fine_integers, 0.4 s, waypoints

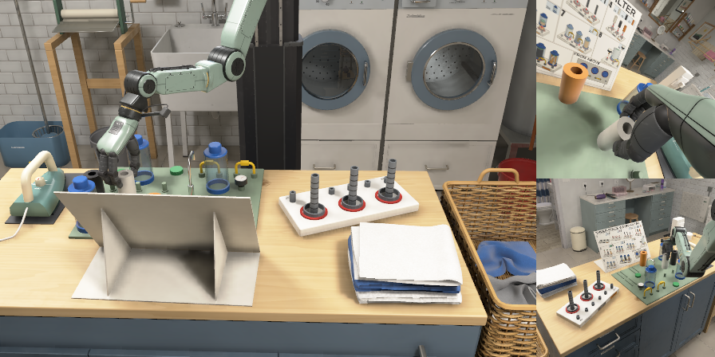R 604 -443 968, 0 0 -100, 79 -61 0, 43, tips 19 24 149, 31 86 150, 8 85 150, -13 49 80. Camera 1926 -94 1725, -86 3 -51, 5 100 -2
60412,-44262,96754,-28193,-13851,40,4284,1903,2362,14866,3067,8582,14998,808,8528,14957,-1341,4873,7961

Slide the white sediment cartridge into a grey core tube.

60402,-44267,96742,-28191,-13851,42,2393,2120,4328,14450,2967,7552,14775,808,7859,14738,-1341,4873,7561
